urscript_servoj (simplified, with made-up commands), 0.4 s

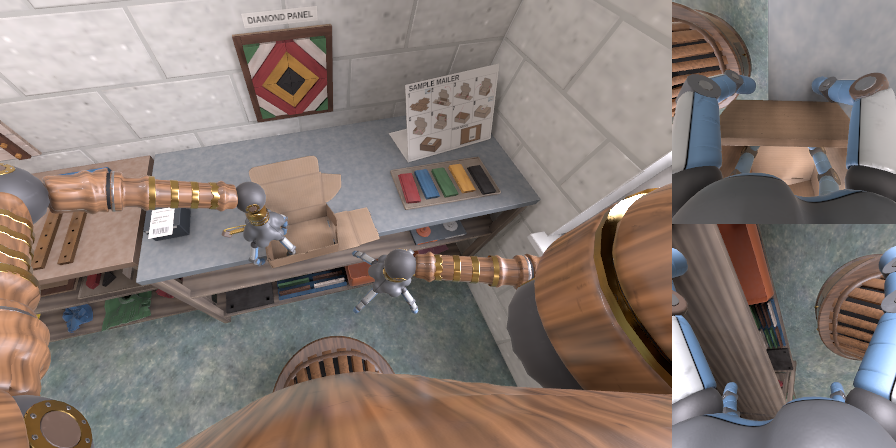R joints 83 57 -144 126 20 -76 -52, 363 -249 764, 17 -5 -98, -52 85 -13, 195, tips 0 -137 158, 138 0 162, 0 138 162, -138 0 162. L joints 33 80 -125 106 68 -59 -49, 553 107 841, 0 -1 -100, 65 76 -1, 111, tips 0 64 179, 64 0 179, -2 -66 179, -62 -2 179. Torso joints 466. Base. Camera 99 -17 1694, 49 -11 -86, -22 -97 0
right: servoj([1.4563, 0.9897, -2.5163, 2.2031, 0.3453, -1.3320, -0.9041])
right: rq_move(0)
right: set_thumb([0.000, -0.137, 0.158])
right: set_index([0.138, 0.000, 0.162])
right: set_middle([0.000, 0.138, 0.162])
right: set_ring([-0.138, 0.000, 0.162])
left: servoj([0.5797, 1.4005, -2.1866, 1.8521, 1.1932, -1.0369, -0.8523])
left: rq_move(110)
left: set_thumb([0.000, 0.064, 0.179])
left: set_index([0.064, 0.000, 0.179])
left: set_middle([-0.002, -0.066, 0.179])
left: set_ring([-0.062, -0.002, 0.179])
set_torso([0.466])
set_base([0.000, 0.000, 0.0000])

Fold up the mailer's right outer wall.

right: servoj([1.4464, 0.9868, -2.4964, 2.1985, 0.3592, -1.3375, -0.9073])
right: set_middle([0.000, 0.139, 0.162])
left: servoj([0.5494, 1.3923, -2.2025, 1.8299, 1.1844, -1.0625, -0.8372])
left: rq_move(113)
left: set_thumb([0.000, 0.065, 0.179])
left: set_middle([0.002, -0.063, 0.180])
left: set_ring([-0.064, -0.003, 0.180])
set_torso([0.465])
set_base([0.000, 0.000, 0.0001])
